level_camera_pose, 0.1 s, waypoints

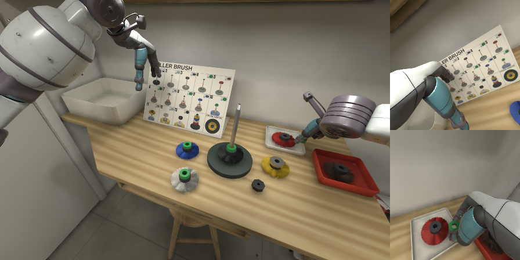R 423 398 473, -17 91 39, 92 0 40, 15, tips 21 32 153, 23 80 155, 9 55 81. L -175 209 593, 0 100 0, -25 0 -97, 119, tips 22 14 152, 30 -130 154, 6 -130 154. Camera 1248, 0 60 80, 100 0 0
R606599368483591539592500540015t500500500i500500500m500500500 L456552398500600500475500403119t500500500i500500500m500500500

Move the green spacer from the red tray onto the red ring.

R600602375484591539592499540001t502506499i501493498
